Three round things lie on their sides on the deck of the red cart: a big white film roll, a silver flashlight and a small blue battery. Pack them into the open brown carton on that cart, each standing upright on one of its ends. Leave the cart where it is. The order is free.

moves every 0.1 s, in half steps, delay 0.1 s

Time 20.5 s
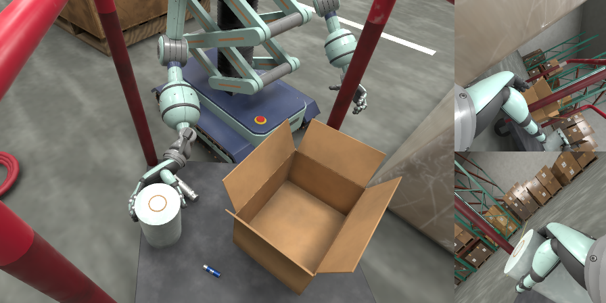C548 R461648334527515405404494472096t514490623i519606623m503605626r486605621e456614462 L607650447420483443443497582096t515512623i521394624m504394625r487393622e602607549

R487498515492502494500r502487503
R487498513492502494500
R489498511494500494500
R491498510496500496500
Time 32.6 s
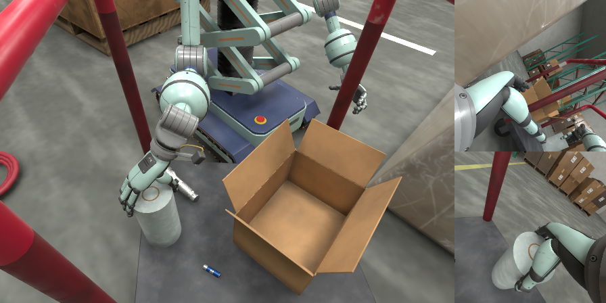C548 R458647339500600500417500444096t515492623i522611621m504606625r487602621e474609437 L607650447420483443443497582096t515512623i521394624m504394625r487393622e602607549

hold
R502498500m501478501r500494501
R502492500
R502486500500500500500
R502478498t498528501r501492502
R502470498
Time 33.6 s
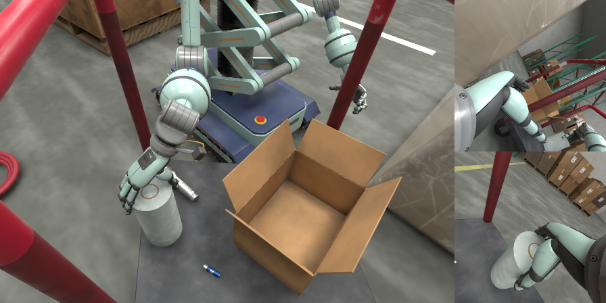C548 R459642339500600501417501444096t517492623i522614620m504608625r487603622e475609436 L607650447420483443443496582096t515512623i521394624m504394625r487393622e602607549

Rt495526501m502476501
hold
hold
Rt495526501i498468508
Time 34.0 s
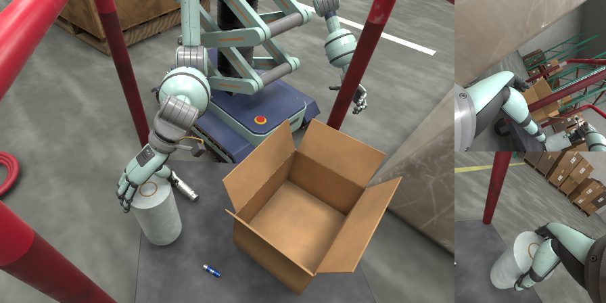C548 R459640339500600500417500444096t516492623i522614620m504608625r487603622e475609435 L607650447420483443443496582096t515512623i521394624m504394625r487393622e602607549

hold
R500486502
R500484502
Ri497467507
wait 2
R502460500
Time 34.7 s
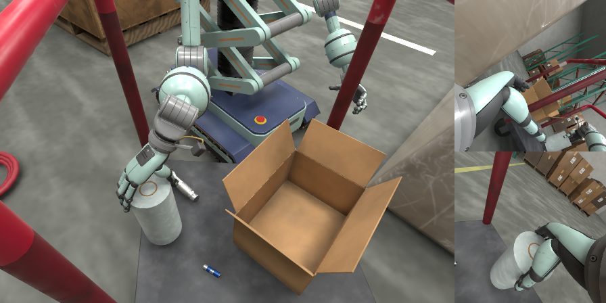C548 R459640339500600500417500444096t516492623i522613620m504607626r487603622e475609435 L607650447420483443443496582096t515512623i521394624m504394625r487393622e602607549

R504434496500496500500r502492502
R513412487498492500500t500534500i499473507m500482500r501494501
R519406481498488500500
R525400477500486500500
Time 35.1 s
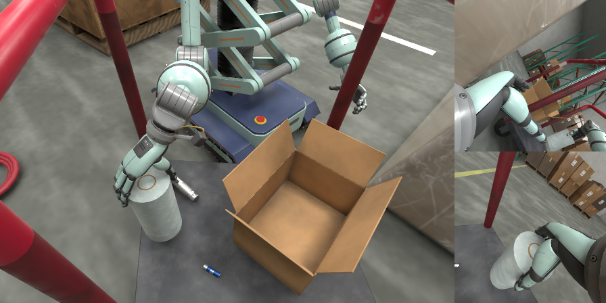C548 R460630337500600500419500441096t516492623i522613620m504608625r487603622e475607432 L607650447420483443443497582096t515512623i521394624m504394625r487393622e602607549

R527400476500484500500t499530500i497471507m501480501
R527400476498484500500
R531402476500484500500t497528500r502492501e507462448
R535402476500482500500
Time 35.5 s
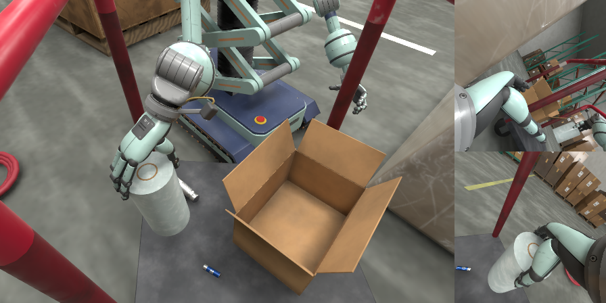C548 R466611332500600500426500433096t518496624i523613620m503609625r486603622e477601422 L607650447420483443443496582096t515512623i521394624m504394625r487393622e602607549

R535402478500480500500
R539404480500478498500
R541408480498478498500t495529500m502479501
R551412481498478500500
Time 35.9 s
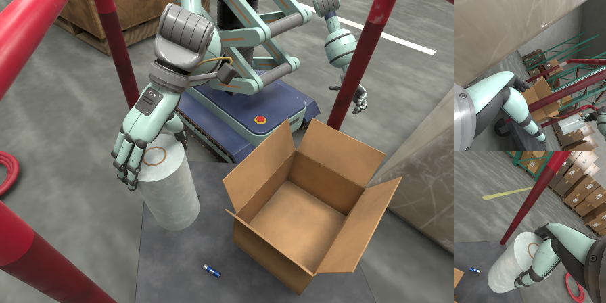C548 R475590326500600500439500421096t518495624i523613620m503608625r486603622e480590410 L607650447420483443443496582096t515512623i521394624m504394625r487393622e602607549

R559416483500476500500
R571428488500474498500
R579442493498474498500
R588458501500474498500
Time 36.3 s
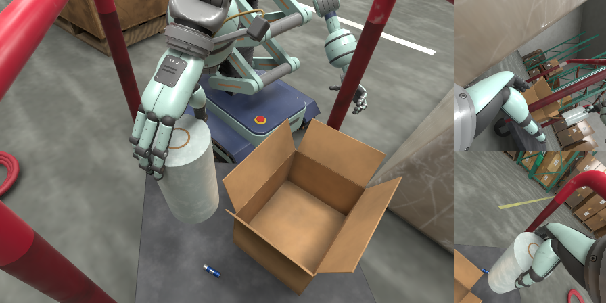C548 R486577322499600500452500412096t517495624i523613620m503609625r486604622e485583404 L607650447420483443443496582096t515512623i521394624m504394625r487393622e602607549

R590472509500476498500
R593482516500478498500t495528500m503479501r503491502
R593492519500480500500
R589506521500480500500
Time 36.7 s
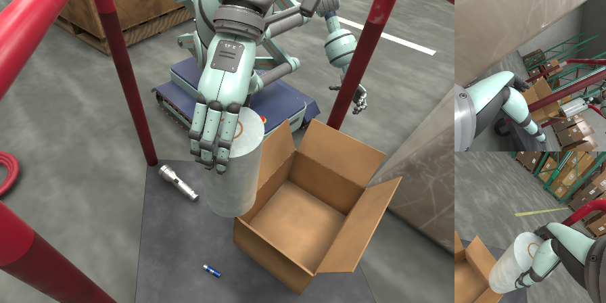C548 R506572323500600500469500405096t516495624i523613620m503609625r486604622e494580404 L607650447420483443443496582096t515512623i521394624m504394625r487393622e602607549

R583520523498480498500
R575536520498482498500i496472507r503492501
R571548518500484500500
R563556514500486500500e511522525
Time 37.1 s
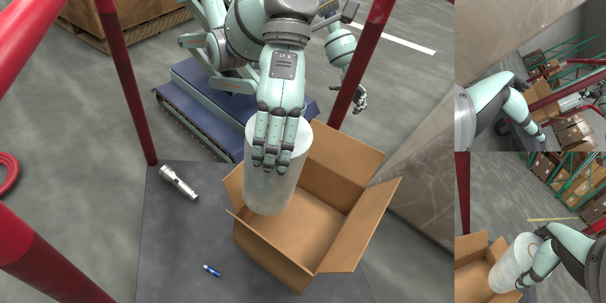C548 R525579327500600500483500401096t516495624i523613620m504609625r487604622e501583409 L607650447420483443443496582096t515512623i521394624m504394625r487393622e602607549

R555560511500486500500e489520515
R548566509500486500500e487518513
R542568504500488498500e487516511
R538572502500490498500e484512507
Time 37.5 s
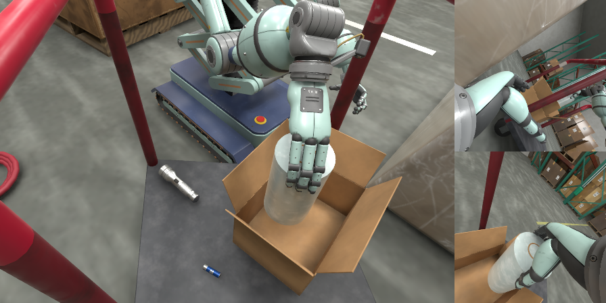C548 R538595329499600500494500400096t516495624i523613620m504609625r487604622e500589414 L608650447420483443443496582096t515512623i521394624m504394625r487393622e602607549

R530574498498490500500e492510508
R522574495500492500500i495471507m503479501e501506510
R518572493500492498500
R515564491498494498500
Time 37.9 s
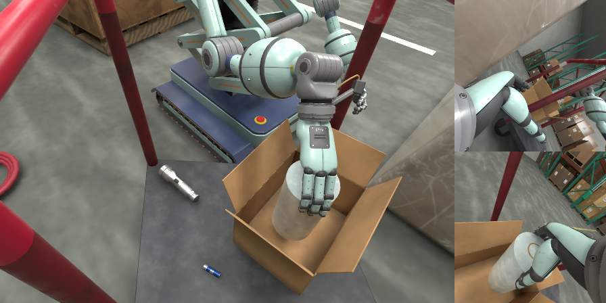C548 R546617328499600501503501400096t515495624i523613620m504609625r487604622e497593417 L608650447420483443443496582096t515512623i521394624m504394625r487393622e602607549

R509556490498496500500
R502546494498498500500
R500540500
R500532502
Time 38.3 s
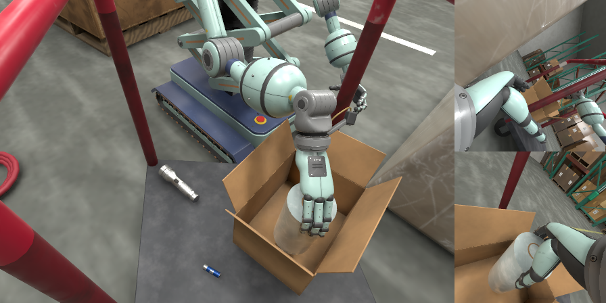C548 R548633326500600500506500400096t515495624i523613620m504609625r487604622e497595419 L608650447420483443443496582096t515512623i521394624m504394625r487393622e602607549

R500522502
R498506502
hold
hold
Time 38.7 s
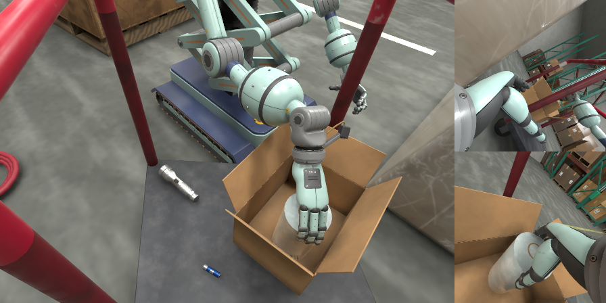C548 R549640326500600500506500400096t515495624i523613620m504609625r487604622e497595419 L608650447420483443443496582096t515512623i521394624m504394625r487393622e602607549

Rt497528500i494471507r503491502
hold
hold
R498484502
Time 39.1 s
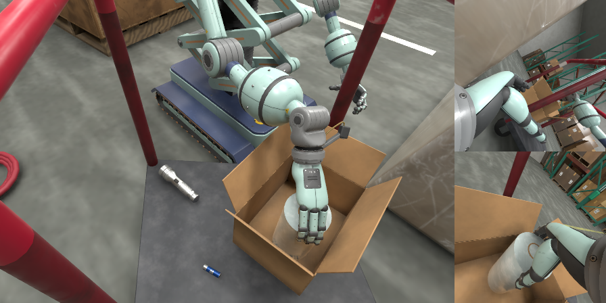C548 R549639326500600500506500400096t516495624i522613620m504608625r487604622e497595419 L608650447420483443443496582096t515512623i521394624m504394625r487393622e602607549

R498482502
hold
hold
hold
R498492504496500500500
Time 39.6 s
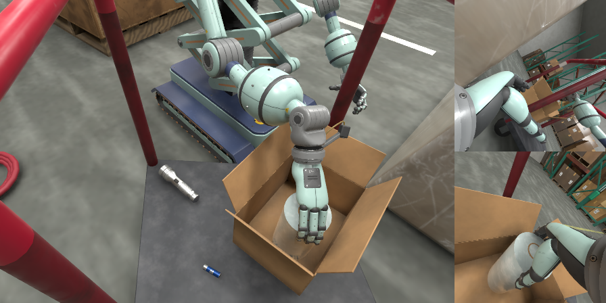C548 R548639326500600500506500400096t516495624i522613620m504608625r487604622e497595419 L607650447420483443443496582096t515512623i521394624m504394625r487393622e602607549

R498500504494500500500
R500504506494500500500
R500500506494500500500e494498496
R500496506494500500500e490496491
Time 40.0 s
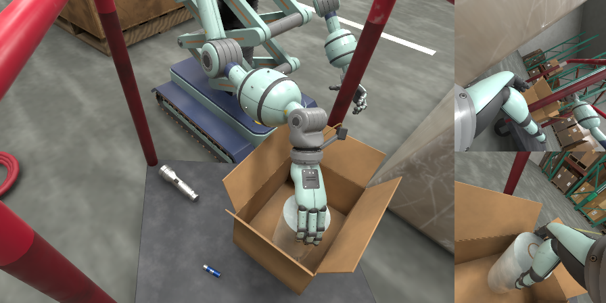C548 R549642327500600497506497400096t516495624i522613620m504608625r487604622e495597421 L607650447420483443443496582096t515512623i521394624m504394625r487393622e602607549

R496494502e494492492
R498490502498500498500m503478501r504493501e502492492
Re506492492
R498490504498500500500
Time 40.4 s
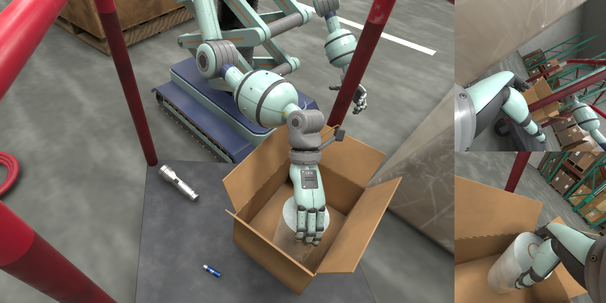C548 R548643327501600494506494400096t516495624i522613620m504608625r487604622e493597420 L608650447420483443443496582096t515512623i521394624m504394625r487393622e602607549

hold
hold
R498498502t497521501i497478506m502484501r503494501
Rt499507501i498493503m501495501r501498500
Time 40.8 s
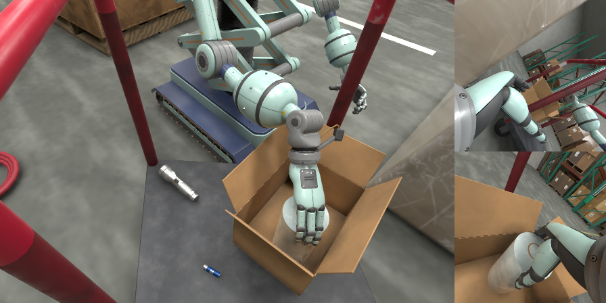C548 R548643327500600494506494400096t516495624i522613620m504608625r487604622e493597421 L608650447420483443443496582096t515512623i521394624m504394625r487393622e602607549

R498496502t500499500i499500500m500501500r500501500
Ri499500500
Rt499500500i499499500m500501499r500501500
Rt499500500i500499500r500501500
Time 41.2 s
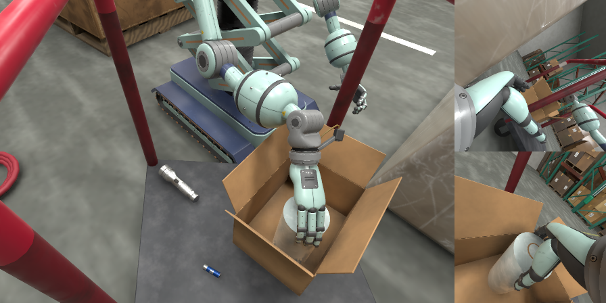C548 R549643327501600493506493400096t517492624i522616619m504610625r487605622e493597420 L607650447420483443443497582096t515512623i521394624m504394625r487393622e602607549

Rt499499500i500502498m500503497r500503499
Rt499494499i500506496m500505496r500507497
Rt499488495i499508494m500508495r501510495
Rt499485491i499509492m500509493r501511493
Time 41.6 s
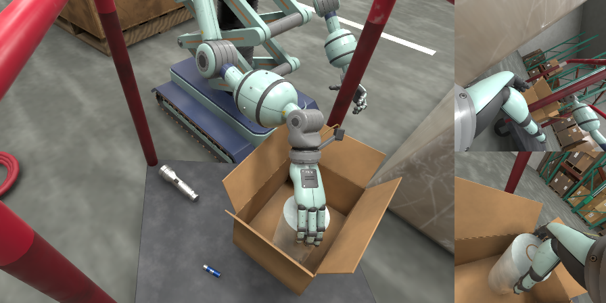C548 R549642327501600493506493400096t516487622i522617617m504613622r487608621e493597421 L607650447420483443443497582096t515512623i521394624m504394625r487393622e602607549

Rt501488491i499506495m500506495r501507495
Rt497496496i500502498m500502498
Rt499502500i500499501m500499501
Rt499504502i500497502m500498502
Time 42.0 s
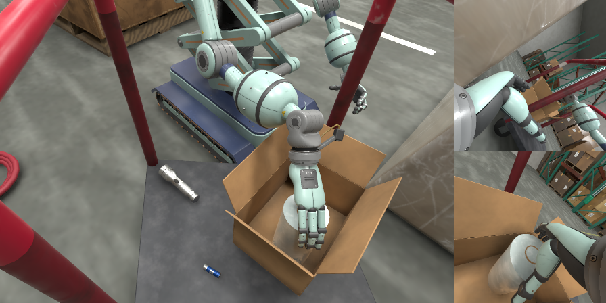C548 R548642326501600493506493400096t516471613i521625611m504621616r488619614e493597420 L607650447420483443443497582096t515512623i521394624m504394625r487393622e602607549

Rt501502501i500497502
Ri500497503
Ri500497503
Ri500497503
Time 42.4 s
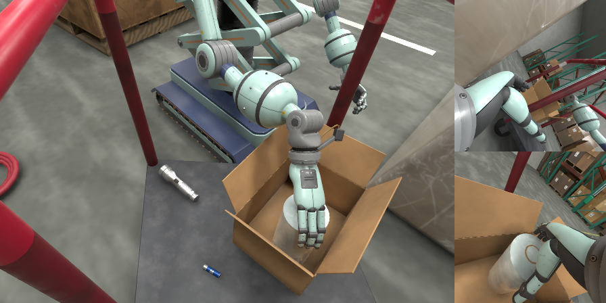C548 R548643327500600494506494400096t515476616i521622614m504619618r488619614e493597420 L607650447420483443443497582096t515512623i521394624m504394625r487393622e602607549

Ri500497502
hold
R498492502i500498501
R498462504
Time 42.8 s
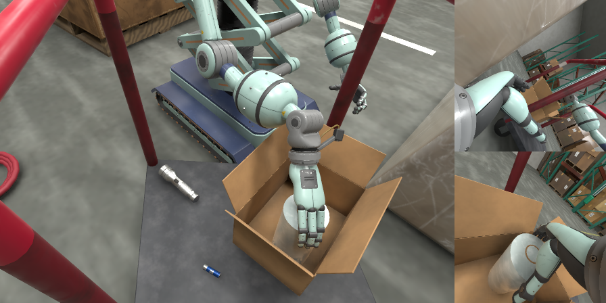C548 R548642327500600494506494400096t515476616i521618616m504619618r488619614e493597420 L607650447420483443443497582096t515512623i521394624m504394625r487393622e602607549

R496428506
R483402509502502502500
R465392516502504504500
R436406526504508508500
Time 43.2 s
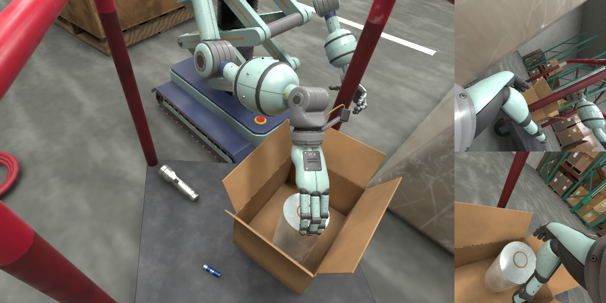C548 R546626328499600494505494400096t515476616i521618617m504619618r488619614e492597420 L608650447420483443443497582096t515512623i521394624m504394625r487393622e602607549

R410428537503512512500
R395456542505516516500
R387480545505518518500e441514511
R385500549505518518500
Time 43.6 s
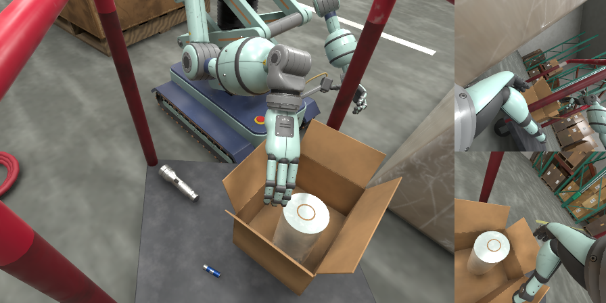C548 R523613337488599497494496400096t515476616i521618617m504619618r488619614e479600421 L607650447420483443443497582096t515512623i521394624m504394625r487393622e602607549

R385516551503520518500
R391532554503520518500
R397548556503520520500
R407560557501520520500
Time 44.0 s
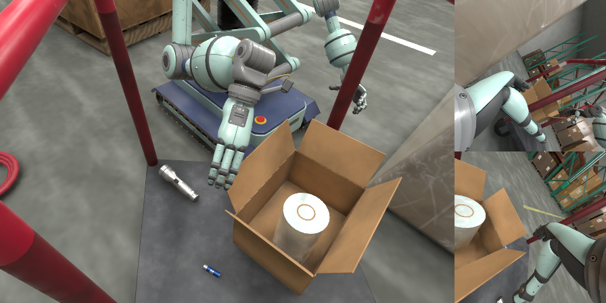C548 R502618347477597501482496402096t515476616i521618617m504619618r488619614e468605428 L607650447420483443443497582096t515512623i521394624m504394625r487393622e602607549

R412568559499522518500
R420576559501522518500e457516556
R428584560501522520500e467514550
R439592556501526522500e489514543
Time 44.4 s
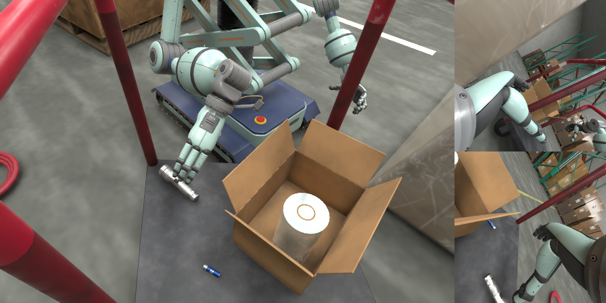C548 R483634360464593506467493406096t515476616i521618617m504619618r488619614e455609441 L607650447420483443443497582096t515512623i521394624m504394625r487393622e602607549

R449600553503530524500
R461602544503532524500
R476600535503534524500
R486586527503530522500
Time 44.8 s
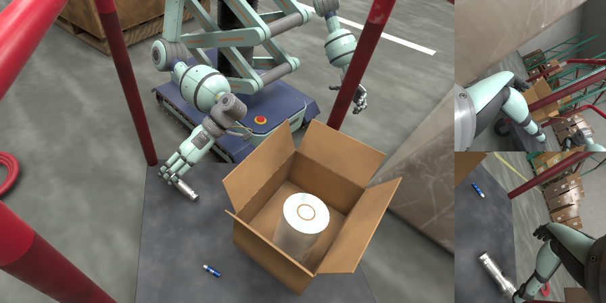C548 R472659372450584519445486417096t515476616i521618617m504619618r488619614e458613450 L607650447420483443443497582096t515512623i521394624m504394625r487393622e602607549

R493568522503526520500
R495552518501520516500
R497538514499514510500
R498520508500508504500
